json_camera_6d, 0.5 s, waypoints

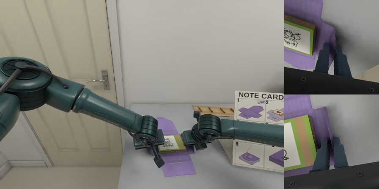R 223 231 530, 3 62 78, 99 -10 4, 9. L 33 228 504, 9 61 79, -98 17 -2, 10. Base. Camera 459, 0 -90 -45
{"right": {"position": [0.223, 0.231, 0.530], "rotation": [-0.099, -0.777, 0.621, 0.995, -0.095, 0.040], "gripper": 0.009}, "left": {"position": [0.033, 0.228, 0.504], "rotation": [0.152, 0.775, -0.614, -0.984, 0.174, -0.023], "gripper": 0.010}, "base": [0.000, 0.000, 0.000]}

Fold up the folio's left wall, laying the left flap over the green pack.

{"right": {"position": [0.223, 0.234, 0.531], "rotation": [-0.098, -0.774, 0.625, 0.995, -0.091, 0.043], "gripper": 0.010}, "left": {"position": [0.030, 0.226, 0.503], "rotation": [0.179, 0.768, -0.615, -0.973, 0.232, 0.006], "gripper": 0.010}, "base": [0.000, 0.000, 0.000]}
